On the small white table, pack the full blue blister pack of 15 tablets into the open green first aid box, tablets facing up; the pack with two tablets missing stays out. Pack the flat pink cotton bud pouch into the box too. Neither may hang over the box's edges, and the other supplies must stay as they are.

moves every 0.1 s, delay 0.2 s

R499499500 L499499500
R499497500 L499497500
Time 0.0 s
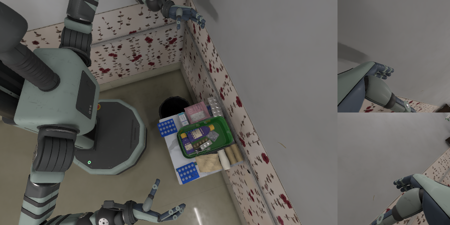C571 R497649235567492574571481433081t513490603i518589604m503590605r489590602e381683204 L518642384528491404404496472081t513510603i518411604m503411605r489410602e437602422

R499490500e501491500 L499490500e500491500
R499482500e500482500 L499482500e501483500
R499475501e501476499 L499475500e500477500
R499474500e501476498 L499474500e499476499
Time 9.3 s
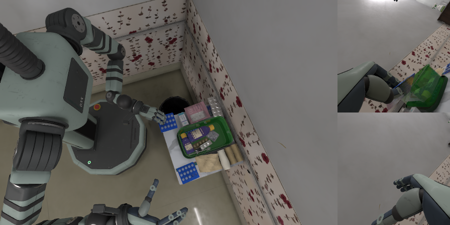C571 R497630235567492574571481433081t513490603i518589604m503590605r489590602e381664204 L489711308572562467444579525000t513471604i517459605m504457605r489461603e432696394

L536483483496500502500
L543495478494500501500
L543501477494500501500e522494479
L540502479494500501500e517495479
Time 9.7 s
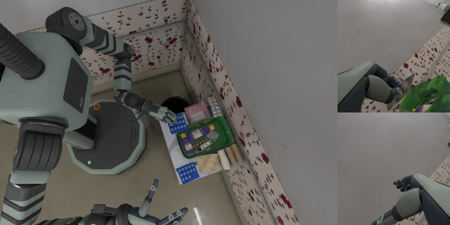C571 R497631235567492574571481433081t513490603i518589604m503590605r489590602e381664204 L505701301569563464440577521000t513471604i517459605m504457605r489461603e445692389

L529502484495500501500e512496483
L519500490e508497488
L510500495499500500500i500502498r501503498
L503499499499500500500
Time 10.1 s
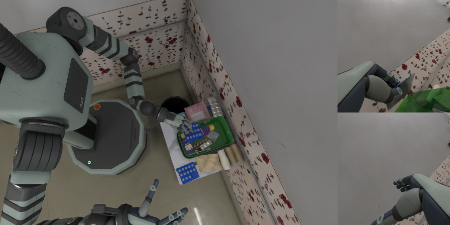C571 R497630235567492574571481433081t513490603i518589604m503590605r489590602e381664204 L518702294568561460439578516000t513471604i517459605m504457605r489461603e450690383

hold
hold
Lr500501499
hold
hold
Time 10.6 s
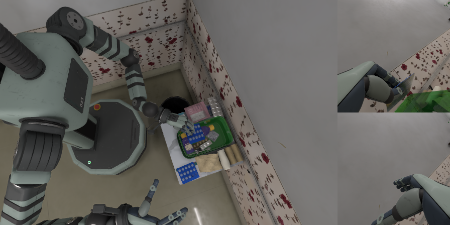C571 R497630235567492574571481433081t513490603i518589604m503590605r489590602e381664204 L519701293568561459439578516000t513471604i517459605m504457605r490462602e451690381

L499499501m500501500
Lt500493498i501500499r500501499
L499499501i501500499
Li500500499
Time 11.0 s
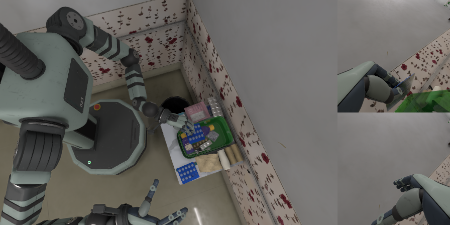C571 R497630235567492574571481433081t513490603i518589604m503590605r489590602e381664204 L519701293568561459439578516000t513471604i517459605m503457605r490461602e451690381

Li500500499
L499501501
L500506500500501500500
L501513499500502500500
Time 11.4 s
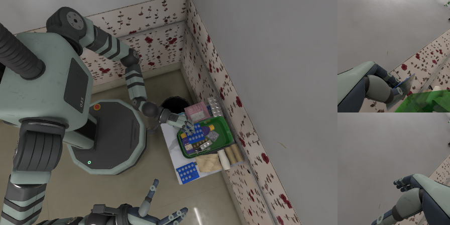C571 R497630235567492574571481433081t513490603i518589604m503590605r489590602e381664204 L519701293568561459439578516001t513471604i517458605m503457605r489461601e450690381

L502522498500503500500
L503528497500503500500
L502527497500503499500
L501521499e494505493
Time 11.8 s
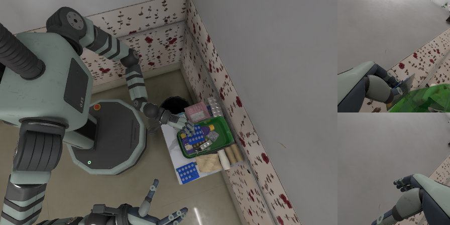C571 R497630235567492574571481433081t513490603i518589604m503590605r489590602e381664204 L520707292567561458440578518001t513471604i518458605m503457605r489461601e450690381

L500514500500501500500
L500507500
L499503500
hold
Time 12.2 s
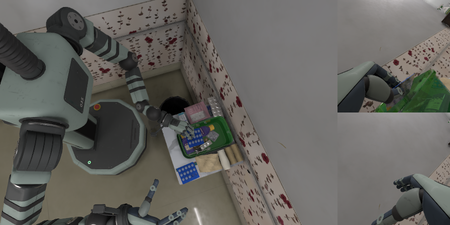C571 R497630235567492574571481433081t513490603i518589604m503590605r489590602e381664204 L521717291566561456441578520001t513471604i518458605m503457605r489461601e448692378

L499499501
hold
L500499501
Lt500493498i500498500r501501500
Lt500497499i500501500m500501500
L500498501t500501500i500500501m500499500r499500500
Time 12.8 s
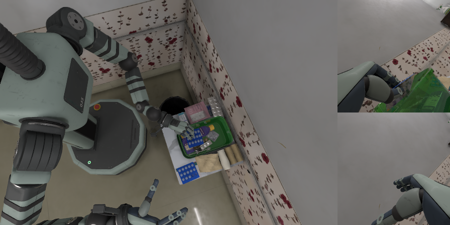C571 R497630235567492574571481433081t513490603i518589604m503590605r489590602e381664204 L521718291566561456440578520001t513471604i518458605m503457605r489461601e448692378

L500497500r499499500
L499496500t500501500i500499500m500499500
L495494499t500501500m500498500r500498500
L490491498t500502500i500497501m500497500r500498500
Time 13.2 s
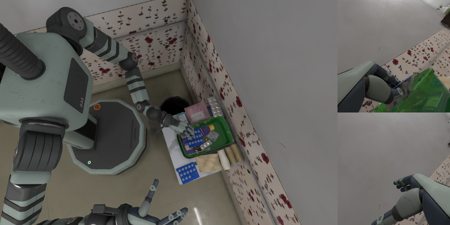C571 R497630235567492574571481433081t513490603i518589604m503590605r489590602e381664204 L521717291566561456441578520003t513473604i518458605m503456605r489460602e449692378

L487487497t500505500i500490501m500493500r500493500
L486485497t500509500i500483500m500489500r500490500
L488485498t500511500i500484500m500487500r499483501
L491487499t500502500i500491499m500495500r501493500
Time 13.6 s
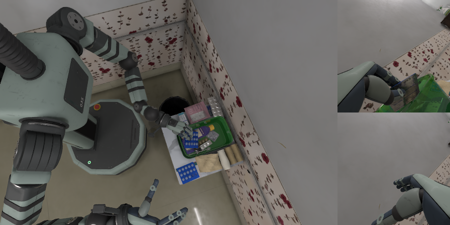C571 R497630235567492574571481433081t513490603i518589604m503590605r489590602e381664204 L517713290566561456440578520011t513476604i517454607m503451605r489456602e448692379

L497491503i500499499m500501500r501496500
L502497509t499500500i500500499m500499500r501497500e498500507
L508502519t500505500i500496499m500495500r500493500
L512505529t500509500i500491500m500491500r500490500
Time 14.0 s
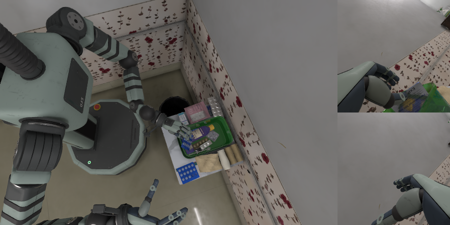C571 R497630235567492574571481433081t513490603i518589604m503590605r489590602e381664204 L514709290566561456440578520026t513482604i517443606m503444605r489445602e449691380

L517505539t500509500i500491500m500491500r500491500
L519507546501500500500t500505500r500494500e500488534
L517508549503499502500t500501500e498487535
L514509550504499503500t500499500e498485536
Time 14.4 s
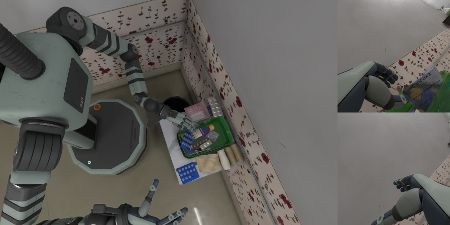C571 R497630235567492574571481433081t513490603i518589604m503590605r489590602e381664204 L519711301566561456440578520040t513489604i517436605m503436605r489436602e449689390

L511510550506499504500t500498500e498483535
L509511551509499505500e496480535
L506509546510499505500e495480530
L504508541509498505500
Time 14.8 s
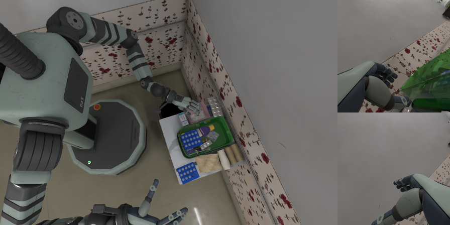C571 R497630235567492574571481433081t513490603i518589604m503590605r489590602e381664204 L526715323564567461437574524044t513489604i517433605m503433605r489433602e448682405

L503507531506499504500
L502505521504499503500
L501502511
L500500504501500500500
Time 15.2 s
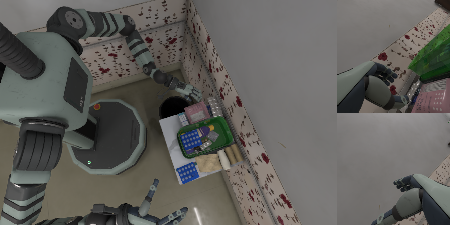C571 R497630235567492574571481433081t513490603i518589604m503590605r489590602e381664204 L528720341559576471431565532043t513489604i517433605m503433605r489433602e446674417

hold
hold
hold
hold
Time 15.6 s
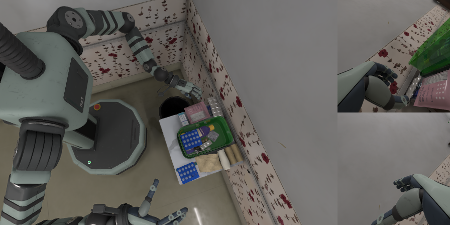C571 R497630235567492574571481433081t513490603i518589604m503590605r489590602e381664204 L528720343558576473431564532043t513489604i517433605m503433605r489433602e446673418

hold
L499499499
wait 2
L500502501500501499500
L500504501499503497500
L499509501499506494500
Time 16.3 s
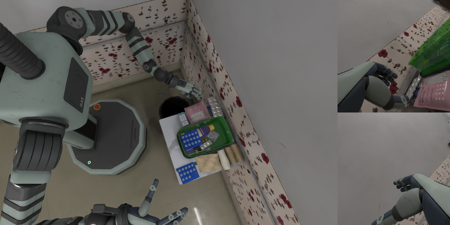C571 R497630235567492574571481433081t513490603i518589604m503590605r489590602e381664204 L528720343559576473431565532043t513489604i517433605m503433605r489433602e446673417

L499513501499509491500
L500516501498511488500
L500518501498513487500
L499520501498513486500
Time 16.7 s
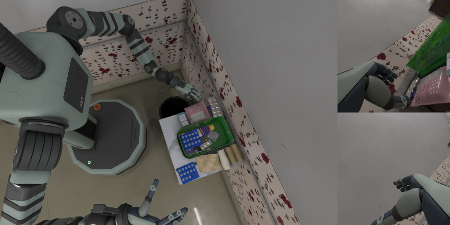C571 R497630235567492574571481433081t513490603i518589604m503590605r489590602e381664204 L529725343564568464444573539043t513489604i517433605m503433605r489433602e446676415

L500519501498513486500
L500518499498513487500
L501517498499512488500
L501515496499509491500e501520457
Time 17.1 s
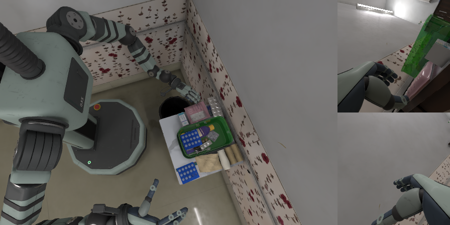C571 R497630235567492574571481433081t513490603i518589604m503590605r489590602e381664204 L529733342567553449468583545043t513489604i517433605m503433605r489433602e447684403

L502512493499506493500t500498500i500502500m500502500r500502500e502515457
L502508492500504496500t500495500i500505500m500505500r500505500e503508466
L502504491r500505500
L502501494t500495500i500505500m500505500r500505500
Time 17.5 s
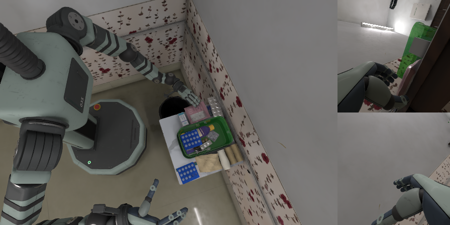C571 R497630235567492574571481433081t513490603i518589604m503590605r489590602e381664204 L530737339567545441482587546041t513488604i517434605m503434605r489434602e447690389

L501499496t500496500i500505500m500505500r500505500
L500498499t500496500i500505500m500505500r500505500
L500497500t500496500i500505500m500505500r500505500
L500497501t500496500i500505500m500505500r500505500
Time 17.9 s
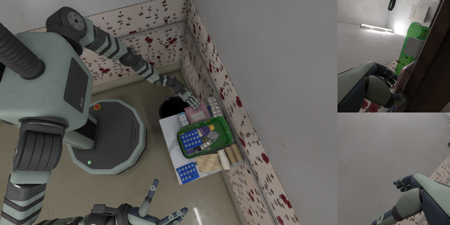C571 R497630235567492574571481433081t513490603i518589604m503590605r489590602e381664204 L531738337567546441483586547028t513482604i517442605m503441605r489441602e448691384

L499496501t500496500i500505500m500505500r500505500
L499496501t500496500i500505500m500505500r500505500
L500496500t500495500i500505500m500505500r500506500
L500497500t500495500i500505500m500505500r500506500
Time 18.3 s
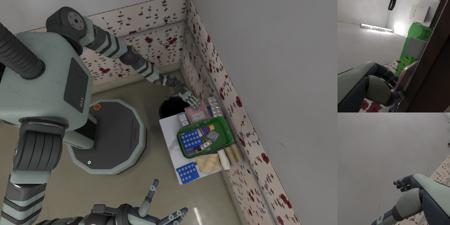C571 R497630235567492574571481433081t513490603i518589604m503590605r489590602e381664204 L531737337567546441482586547018t513478605i517448605m503447605r489447602e448690386

L499497500t500495500i500505500m500505500r500506500
L499496501t500494500i500506500m500505500r500506500
Lt500494500i500506500m500506500r500506500
L500498501t500493499i500507499m500506499r500506500
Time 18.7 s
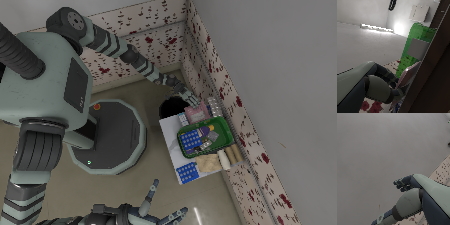C571 R497630235567492574571481433081t513490603i518589604m503590605r489590602e381664204 L531736337567546441483586547008t513473605i517452606m503453606r489455603e448690388

Lt500492499i500508498m500506499r500505500
Lt500492499i500507498m500506499
L499498500t500494498i500504498m500502499
L499495500t500488496i499507497m501504498
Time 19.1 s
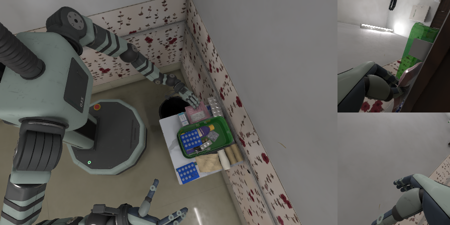C571 R497630235567492574571481433081t513490603i518589604m503590605r489590602e381664204 L531736337567546441483586547001t513471606i518457606m503458606r489461603e448689388

L500489501t501483494i499509496m501505497
L500479501501500500500
L499469501503499500500m500506497
L499459501506499501500
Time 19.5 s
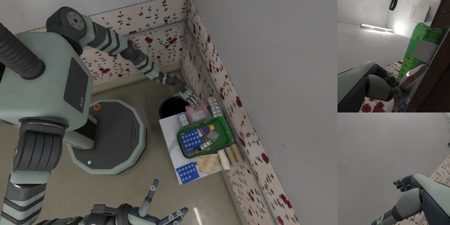C571 R497630235567492574571481433081t513490603i518589604m503590605r489590602e381664204 L531732337567546441482586547001t513472606i518459605m504457606r489461603e449688391

L499452501508499502500
L498453501507499502500i498507497
L497458500507499501500e502467529
L497469500505499501500
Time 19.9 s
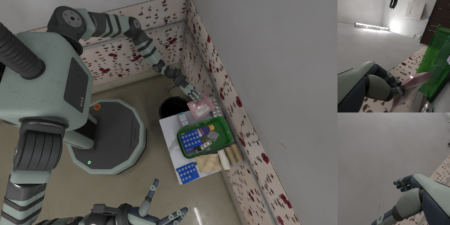C571 R497630235567492574571481433081t513490603i518589604m503590605r489590602e381664204 L531715338567553447480581555001t512472606i518460605m503457606r489461603e453673411

L498478500503500500500
L499490500502500500500
hold
hold
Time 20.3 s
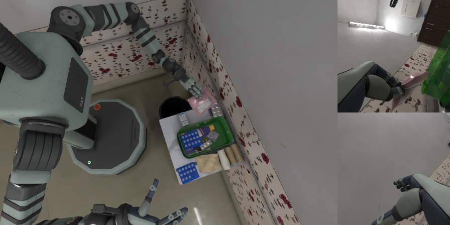C571 R497630235567492574571481433081t513490603i518589604m503590605r489590602e381664204 L530704338567557452478576561001t513472606i517460605m503458606r489461603e454662420

hold
hold
hold
L499499500
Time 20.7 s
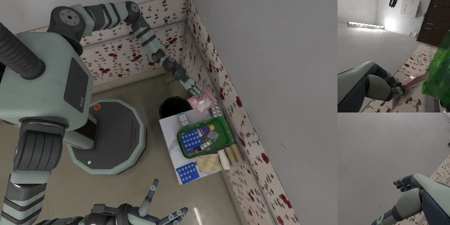C571 R497630235567492574571481433081t513490603i518589604m503590605r489590602e381664204 L530704338567557453478576561001t512472606i517460605m503458606r489461603e454662420

hold
hold
hold
hold
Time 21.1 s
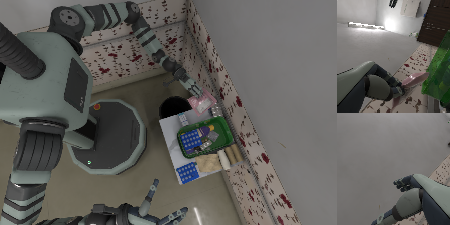C571 R497630235567492574571481433081t513490603i518589604m503590605r489590602e381664204 L530704338567557452478576561001t512472606i517460605m503459606r489461603e454662420

hold
hold
hold
hold
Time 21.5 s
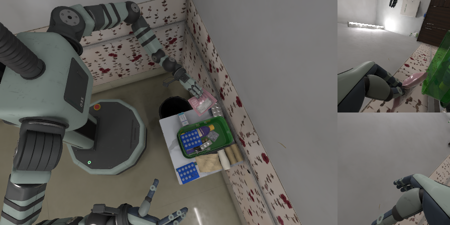C571 R497630235567492574571481433081t513490603i518589604m503590605r489590602e381664204 L530704338567557452478576561000t512472606i517459605m503460605r489461603e454662420

hold
hold
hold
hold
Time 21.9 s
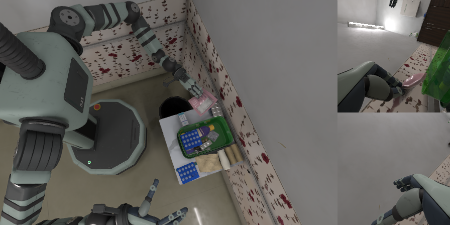C571 R497630235567492574571481433081t513490603i518589604m503590605r489590602e381664204 L530704338567557452478576561000t512472606i517459605m503461605r489461603e454662420

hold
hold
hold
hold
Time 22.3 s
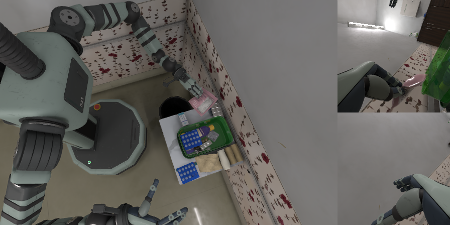C571 R497630235567492574571481433081t513490603i518589604m503590605r489590602e381664204 L530704338567557452478576561000t513472606i517459605m503461604r489461603e454662420

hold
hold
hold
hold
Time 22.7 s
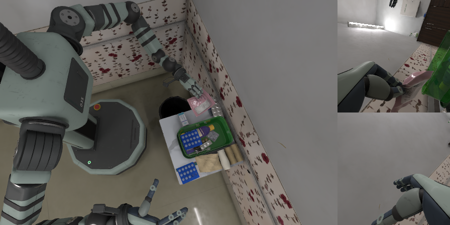C571 R497630235567492574571481433081t513490603i518589604m503590605r489590602e381664204 L530704338567557452478576561000t514472606i517459605m503462604r489461603e454662420

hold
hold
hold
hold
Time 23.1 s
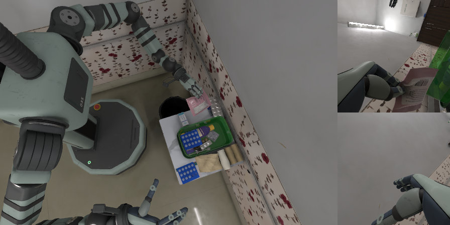C571 R497630235567492574571481433081t513490603i518589604m503590605r489590602e381664204 L530704338567557452478576561000t515471606i517458605m503461604r489461603e454662420

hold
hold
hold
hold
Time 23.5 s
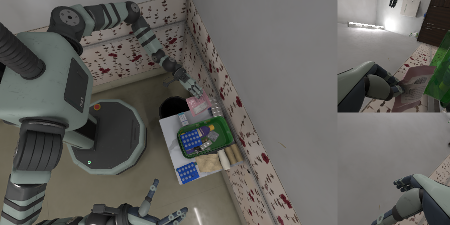C571 R497630235567492574571481433081t513490603i518589604m503590605r489590602e381664204 L530704338567557452478576561000t515470605i517457606m503461605r489461603e454662420

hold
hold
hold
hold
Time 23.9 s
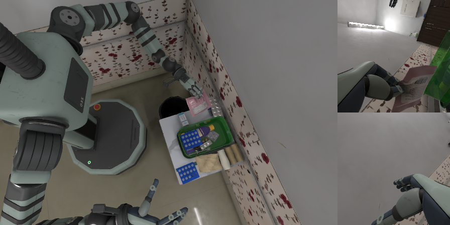C571 R497630235567492574571481433081t513490603i518589604m503590605r489590602e381664204 L530704338567557452478576561000t515470605i517457606m503461605r489461603e454662420

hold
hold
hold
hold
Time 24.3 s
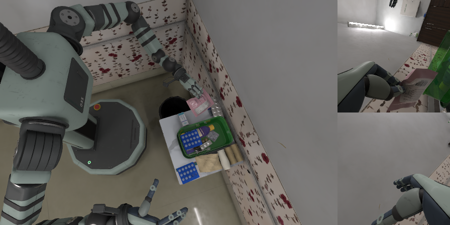C571 R497630235567492574571481433081t513490603i518589604m503590605r489590602e381664204 L530704338567557452478576561000t515470605i517457606m503461604r489461603e454662420

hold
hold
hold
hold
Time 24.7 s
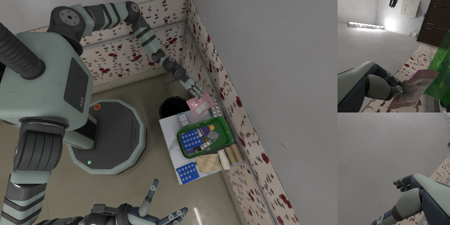C571 R497630235567492574571481433081t513490603i518589604m503590605r489590602e381664204 L530704338567557452478576561000t515470605i517457606m503460605r489461603e454662420

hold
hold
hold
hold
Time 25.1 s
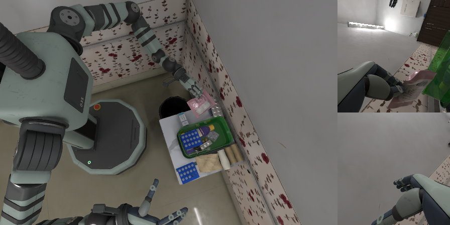C571 R497630235567492574571481433081t513490603i518589604m503590605r489590602e381664204 L530704338567557452478576561000t515470605i517457606m503461605r489461603e454662420

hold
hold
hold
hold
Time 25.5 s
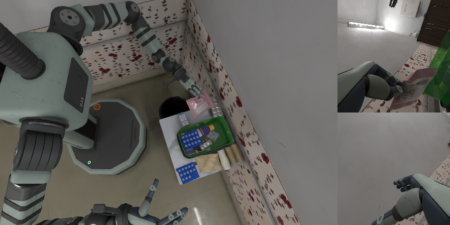C571 R497630235567492574571481433081t513490603i518589604m503590605r489590602e381664204 L530704338567557452478576561000t515470605i517457606m503460605r489461603e454662420

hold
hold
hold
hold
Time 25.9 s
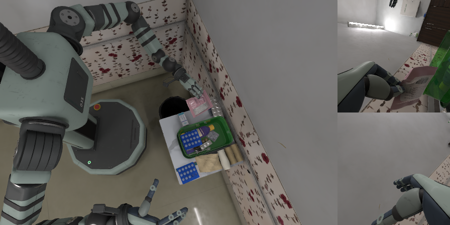C571 R497630235567492574571481433081t513490603i518589604m503590605r489590602e381664204 L530704338567557452478576561000t515470605i517457606m503460605r489461603e454662420

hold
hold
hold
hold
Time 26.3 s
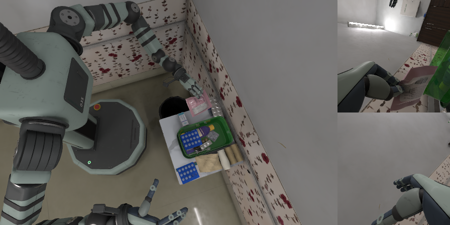C571 R497630235567492574571481433081t513490603i518589604m503590605r489590602e381664204 L530704338567557452478576561000t515470605i517457606m503461605r489461603e454662420

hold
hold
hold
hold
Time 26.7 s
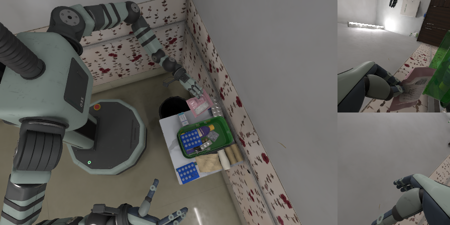C571 R497630235567492574571481433081t513490603i518589604m503590605r489590602e381664204 L530704338567557452478576561000t515470605i517457606m503461604r489461603e454662420

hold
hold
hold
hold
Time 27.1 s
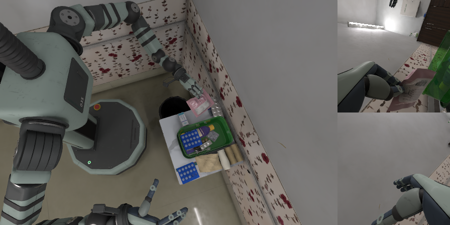C571 R497630235567492574571481433081t513490603i518589604m503590605r489590602e381664204 L530704338567557452478576561000t515470605i517457606m503461604r489461603e454662420

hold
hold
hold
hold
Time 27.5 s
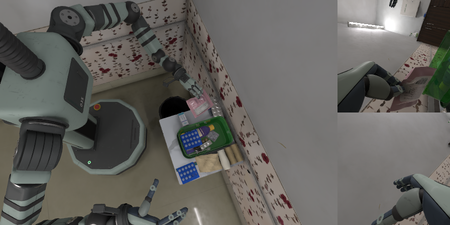C571 R497630235567492574571481433081t513490603i518589604m503590605r489590602e381664204 L530704338567557452478576561000t516470605i517457606m503461604r489461603e454662420

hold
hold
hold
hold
